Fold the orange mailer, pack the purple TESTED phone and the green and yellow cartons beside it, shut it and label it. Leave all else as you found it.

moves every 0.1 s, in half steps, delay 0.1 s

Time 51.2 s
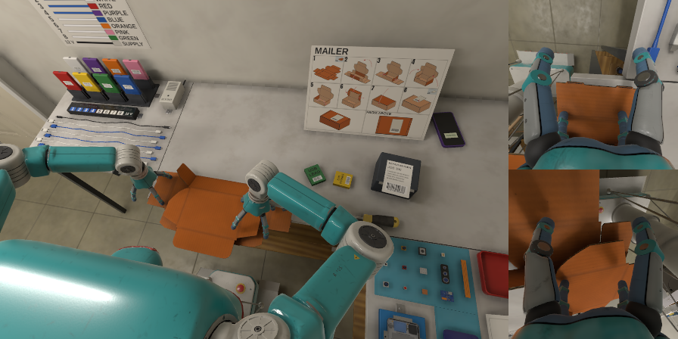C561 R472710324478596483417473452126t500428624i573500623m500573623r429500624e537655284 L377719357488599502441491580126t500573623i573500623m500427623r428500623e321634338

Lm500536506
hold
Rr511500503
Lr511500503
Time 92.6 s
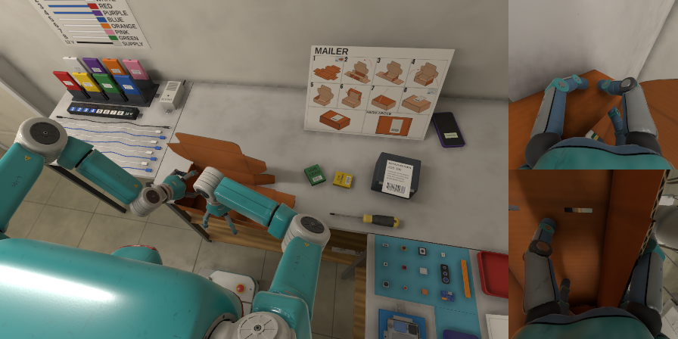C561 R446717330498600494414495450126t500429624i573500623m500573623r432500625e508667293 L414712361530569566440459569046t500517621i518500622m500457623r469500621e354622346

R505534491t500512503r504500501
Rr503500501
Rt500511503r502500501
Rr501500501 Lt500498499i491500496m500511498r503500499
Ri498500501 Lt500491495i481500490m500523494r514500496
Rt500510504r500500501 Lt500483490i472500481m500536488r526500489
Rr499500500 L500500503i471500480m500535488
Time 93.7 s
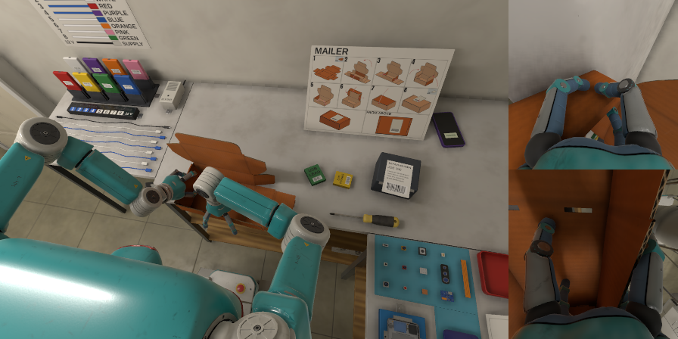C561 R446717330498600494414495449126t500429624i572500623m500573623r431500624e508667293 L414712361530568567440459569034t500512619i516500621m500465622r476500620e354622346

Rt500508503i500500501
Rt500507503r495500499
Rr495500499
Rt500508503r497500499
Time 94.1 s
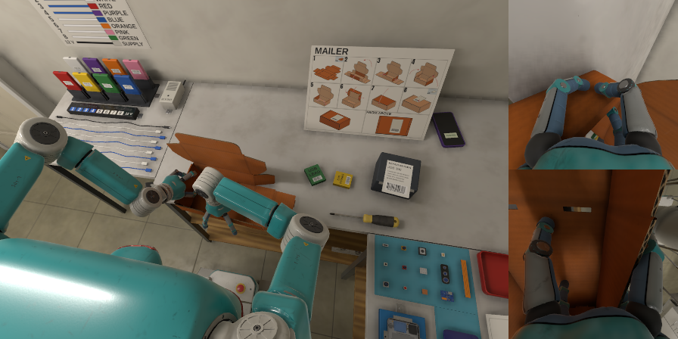C561 R446718330498600493414495449126t500427624i573500623m500573623r427500624e508667293 L414712361530568567440459569034t500512619i516500621m500465622r476500620e354622346

Rr497500498
Rt500507502r498500498
Rr498500498
hold
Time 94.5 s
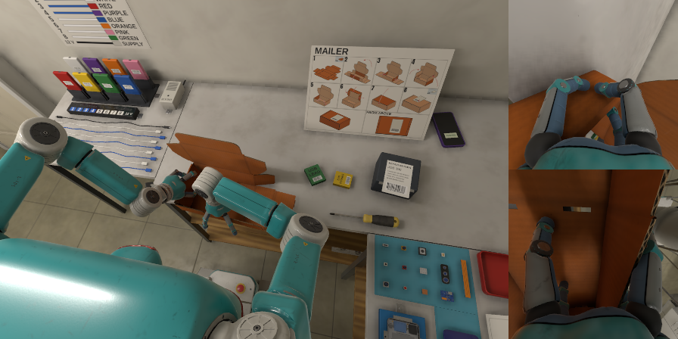C561 R446718330499600493414496449126t500427623i573500623m500573623r426500622e507667294 L414712361530568567440459569034t500512619i516500621m500465622r476500620e354622346

hold
Rr499500499 L503504500t500492495i479500486m500522493r512500495
L504506498t500496498i483500491m500516496r507500498
Ri498500500 L504510498t500498499i487500493m500512497r503500499
Rr500500501 L503516497t500499500i490500495m500509498r500500501
Ri498500500r501500501 L503524497t500501500i492500496m500506499r498500501
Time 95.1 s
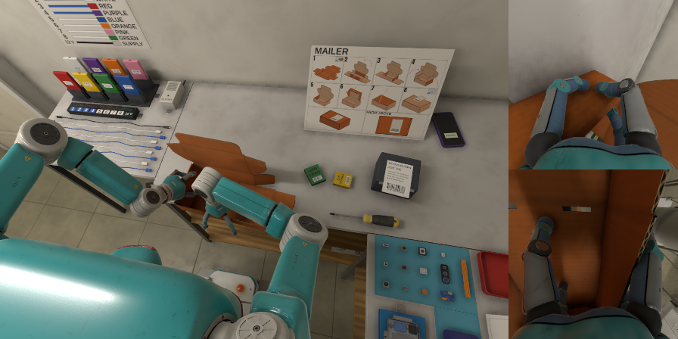C561 R446718330500600493414496449126t500427623i572500623m500573623r426500622e507667294 L414712361530568567440459568035t500513619i516500621m500465622r475500620e354622346

L502530494t500502501i493500497m500505500r497500501
Rr502500501 L501534493i494500498m500503500r497500501
L502536491t500502501i495500499r497500501
Rt500508503 L500536490i496500499m500503501r497500501
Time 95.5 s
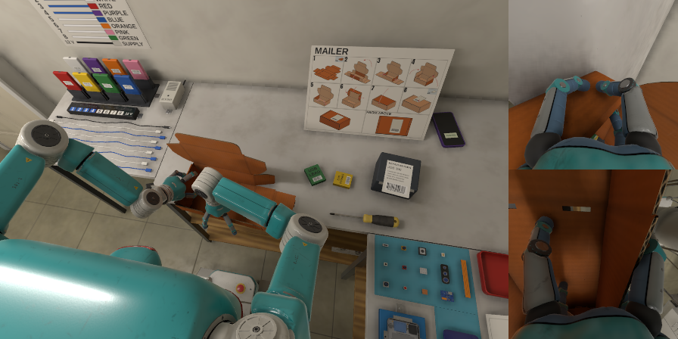C561 R446718330499600493414496449126t500426623i572500623m500573623r426500622e507667294 L414714360531568567440460569038t500515620i516500621m500463622r471500622e354624346

Rr503500501 L502532491m500503500
Ri500500501r503500502 L502532491i497500499m500502501
L502532491t500501500r499500500
Rt500509503 Lm500501501r499500500
Rr504500502
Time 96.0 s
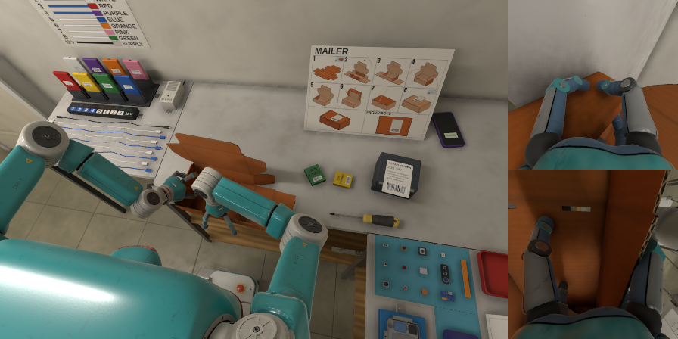C561 R446718330499600493414496449126t500426623i573500623m500573623r426500623e507667294 L414715360532568566440460570039t500516620i516500621m500464621r469500622e353624346

Lr499500500
R502500504500500500500 L502500504500500500500
Rr505500502
Rt500504502
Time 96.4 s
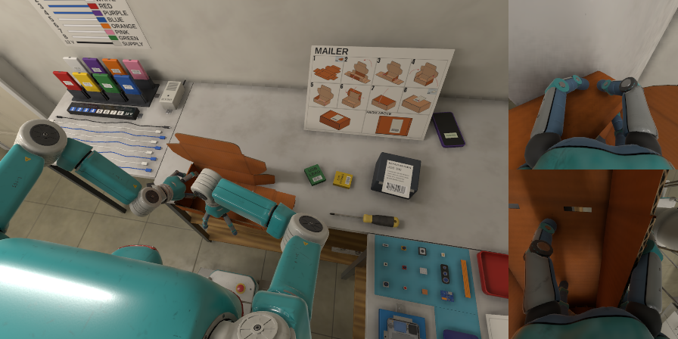C561 R446718331500600496414498449126t500433625i573500623m500573623r428500624e507667294 L414714361533569564440463571040t500517620i518500621m500463622r468500622e352623346

Rt500497499i499500500r501500500
Rt500496499r499500500
Rt500496498
R501506498t500496498r499500499 Lt500501501i496500499
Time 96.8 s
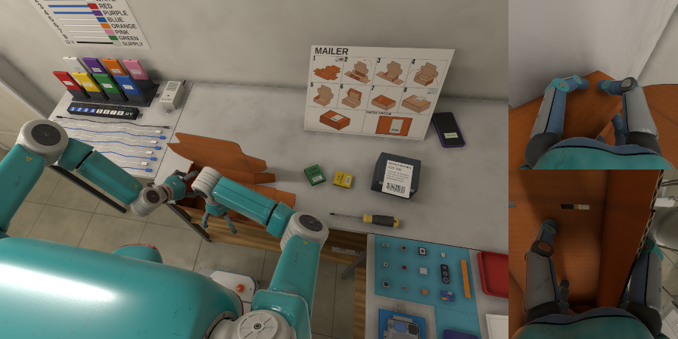C561 R446717330499600494414496449126t500430624i572500624m500573623r428500624e507666294 L414714361532569565440461570040t500517620i518500622m500463622r468500622e353624346

R501510498t500496498 L500502500502496504500t500509502i505500500m500498500r496500500
R503516497t500496499r499500499 L500500500502494507500t500521503i519500502m500494501r490500501
R503520497i501500499 Lt500526502i526500502m500492501r488500501
R504524498 Li523500501m500493501r490500501
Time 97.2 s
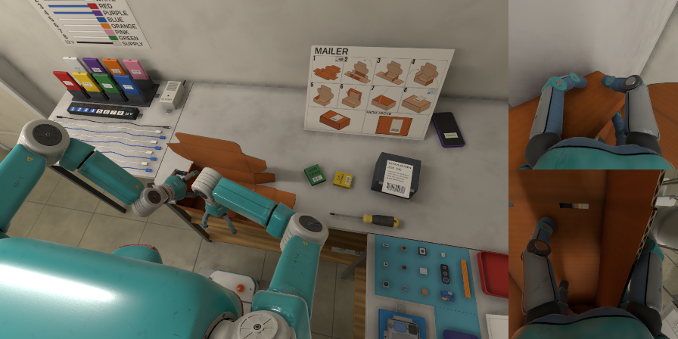C561 R445718330499600495414497449126t500427623i572500623m500573623r427500623e507667294 L414714361530569566440460569062t500534623i531500623m500459623r461500623e354624346

Lm500495501
Ri501500500 L500504500m500496500
L500508500
L501512498t500501500i504500500m500499500
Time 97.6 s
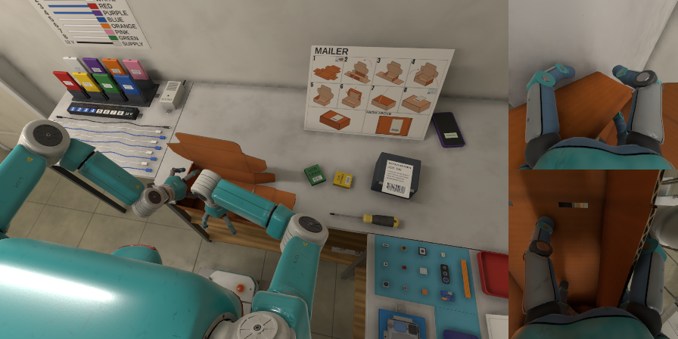C561 R445718330500600497414498449126t500427623i573500623m500573623r427500623e507667293 L414715361529569567440459569078t500544623i541500623m500453623r456500623e354624346

L501514498m500501500
L501518498i507500501m500502500
L501520496i508500501m500503500
L501522496i509500501
Li511500502m500503501
Li512500502
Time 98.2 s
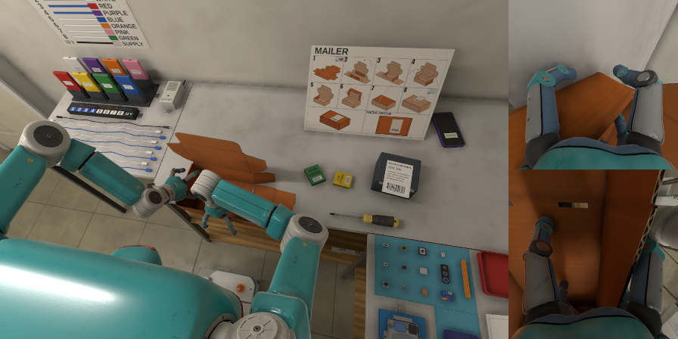C561 R445718330500600497414498449126t500427623i573500623m500573623r427500623e507667293 L414715361529569566440459569078t500545623i539500622m500454623r456500623e354624346

Rt500500499 Li514500502m500503501
Li515500501m500503500
Rr500500501 L500522497i516500501m500504500
Rt500500501 Li517500501
Rt500501501r500500501 L500518497t500495500i501500502m500501500r505500500
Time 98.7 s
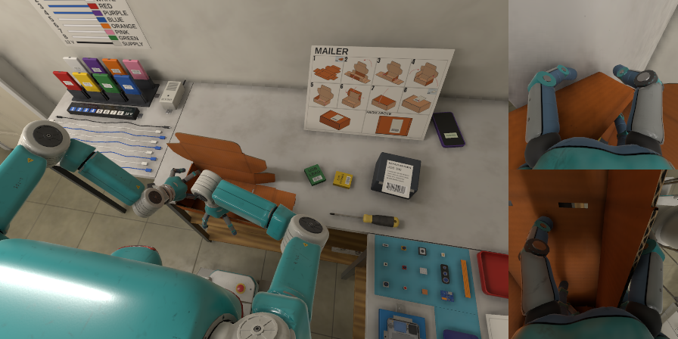C561 R445718330499600498414498449126t500426622i573500623m500573623r427500623e507667293 L414715361529570566441459569077t500545623i539500622m500454623r456500623e354624346

R506520499 L500504500i497500501m500499500
Rt500501501 L500494500t500495500i497500501m500499500r505500500
L502492501t500495500i497500500r505500500
Lt500495500r505500500
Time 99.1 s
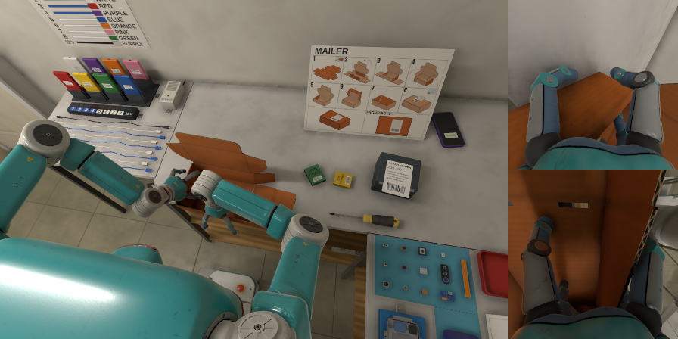C561 R445718330499600498414498449126t500426623i573500623m500573623r427500624e507667293 L414714361529569566440459569075t500539623i536500623m500451623r461500623e354624346

Rt500502501 L502502501t500498500i497500500m500504500r503500500
L502508501t500492498i487500497m500515499r512500497
L501514498t500485495i476500492m500527495r522500493
Rr500500499 L500516497t500482494i474500489m500530493r525500490
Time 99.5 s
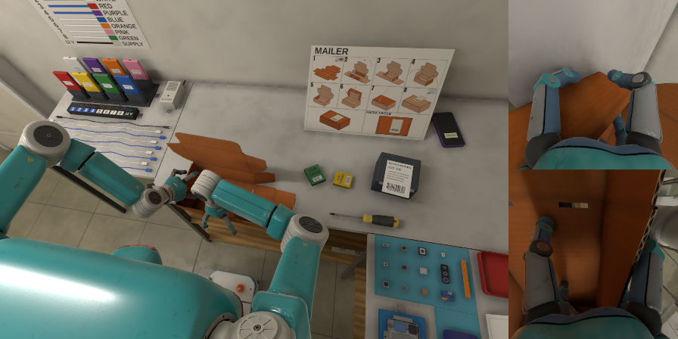C561 R445718330500600497414498449126t500427623i573500623m500573623r427500624e507667293 L414715360529569566440459569060t500530622i525500621m500457623r469500622e354625345

R506520502 L501518496t500506501i509500502m500499500r495500501
R506520505 L501522496t500511504i518500505m500501501r490500503
R509520508r501500500 L502522494t500512504i522500506r488500504
R510522510 L504520495i511500502m500503501r493500502
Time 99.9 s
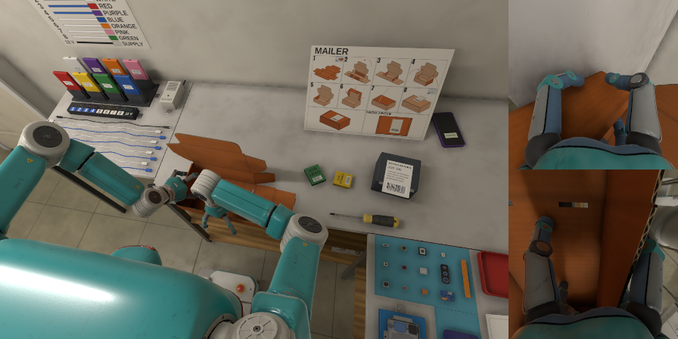C561 R445718330500600497414498449126t500426623i573500623m500573623r427500623e507667294 L414716360530571564440461570057t500534623i533500623m500464623r466500623e354624345

R509522508 L507520495i503500500r499500500
R509524502t500503501 Lr502500499
R507526501r501500501 L508520494m500502500
Rt500504501 Li504500501m500502500e524528493
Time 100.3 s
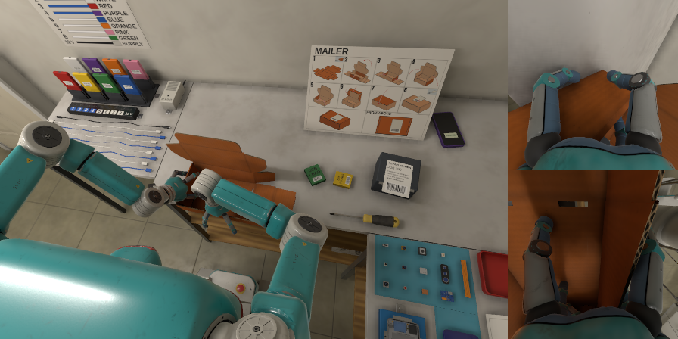C561 R445718331500600498414499449126t500426623i573500623m500573623r427500622e507667294 L415716360530571564441461571056t500534623i533500622m500465624r465500623e354624346

hold
Lm500502500
Rt500505502r501500501 L507520495i505500501
hold
Lm500502499
Rt500506502 Li506500502
Rt500506503 L507520495510492500500
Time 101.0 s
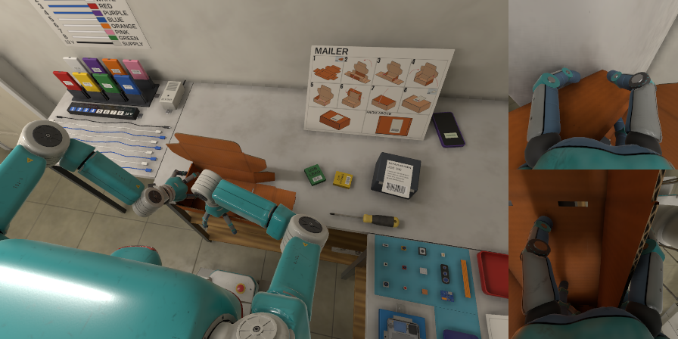C561 R445719331499600498414499449126t500426622i573500623m500573623r427500623e507667293 L415716360530571564441461571056t500534623i533500622m500465623r465500623e354624346

R507524498 L507518498517490498500i507500502
Rt500507503 L508516499524488496500
L507516501527488496500
L508518499527488496500
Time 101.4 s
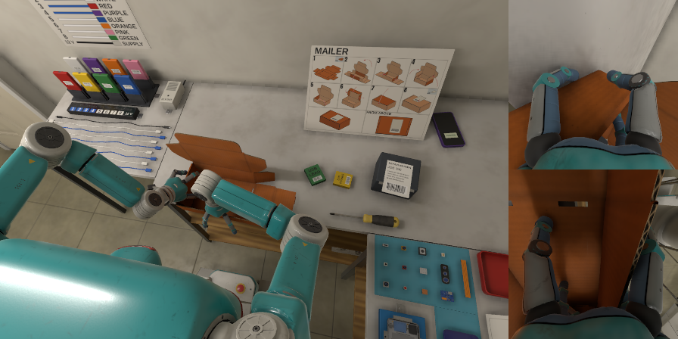C561 R445718331500600499414499449126t500426623i573500623m500573623r427500623e507667293 L414714361531565569438458567057t500534623i538500624m500464623r465500623e354626345

L508524496i501500500
Rt500507503 L509530495i497500499
Rt500508503 L508532494i496500499m500504499
Rr502500501 L508532494i496500499
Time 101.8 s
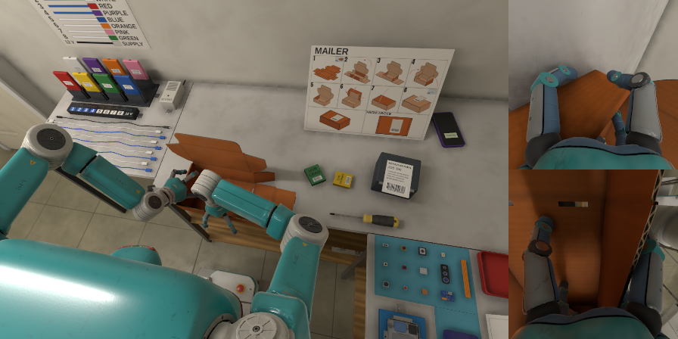C561 R445718331500600498414499449126t500426623i573500623m500573623r427500623e507667293 L414714361531564571438458566056t500534623i537500624m500465623r465500623e354627345

hold
Lm500503500
hold
Rt500509503
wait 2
Lt500495500i495500500m500501500r505500500
L507530495
Lt500495500i495500500
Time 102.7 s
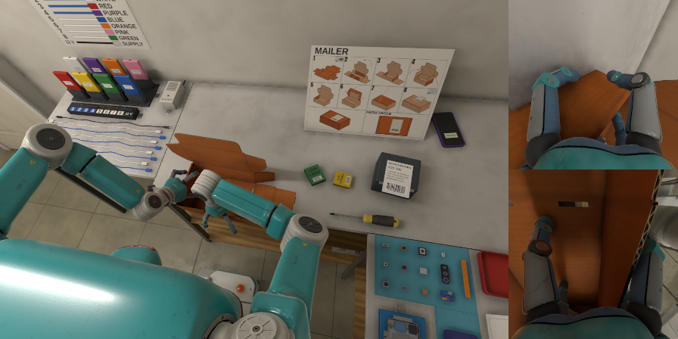C561 R446718331500600498414499449126t500426623i573500623m500573623r427500623e507667293 L414714361531564570438458566054t500532623i533500623m500465623r467500623e354626345

Lt500495500i495500500m500501500r505500500
Lt500495500i495500500r505500500
Rt500510503 Lt500495500i495500500m500501500
Rr503500501 Lt500495500i495500500r505500500
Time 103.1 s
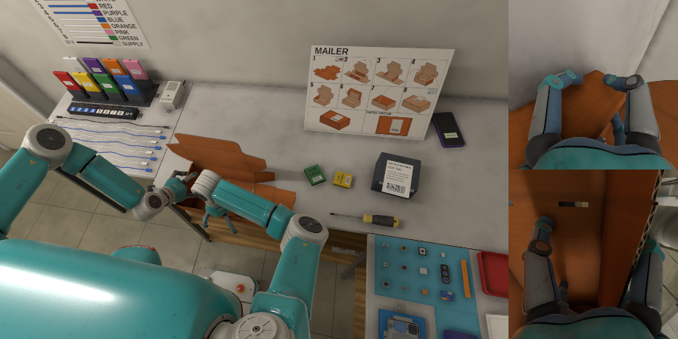C561 R446718331500600498414499449126t500426623i573500623m500573623r427500623e507667293 L414714361531564570437458566047t500525623i527500623m500465623r473500623e354627345

Lt500495500i495500500r505500500
Lt500495500i495500500r499500500
Lt500495500i495500500r499500500
Lt500495500i495500500
